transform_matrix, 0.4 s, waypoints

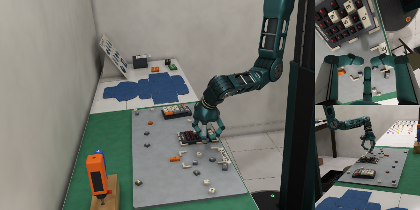R 402 65 59, 0 0 -100, -44 90 0, 19, tips 0 -19 136, 15 8 136, -15 9 136. Base. Camera 787 1029 663, -19 -90 -39, -96 25 -9
matrix: -0.896 -0.444 0.001 0.402 -0.444 0.896 -0.004 0.065 0.001 -0.004 -1.000 0.059; gripper: 0.019; thumb: 0.000 -0.019 0.136; index: 0.015 0.008 0.136; middle: -0.015 0.009 0.136
base: 0.000 0.000 0.000

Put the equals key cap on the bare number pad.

matrix: -0.862 -0.506 0.001 0.411 -0.506 0.862 0.003 0.131 -0.003 0.002 -1.000 0.051; gripper: 0.025; thumb: 0.000 -0.021 0.136; index: 0.017 0.010 0.136; middle: -0.018 0.011 0.137
